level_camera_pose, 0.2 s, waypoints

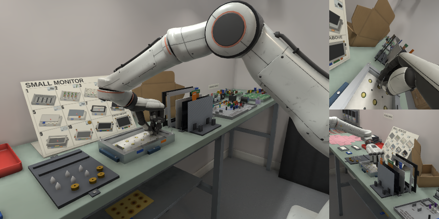R -57 299 800, 20 96 20, 64 -28 72, 0, tips 21 59 176, 34 76 177, 9 75 177, -14 61 79, -31 59 72. Base. Camera 339, 0 25 97, 100 2 0
R486575450520596520564472572000t500500500i500500500m500500500r500500500l500500500 B500500500

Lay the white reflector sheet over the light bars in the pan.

R486575450521596520563471572000t500499500i500501500m500501500l501500500
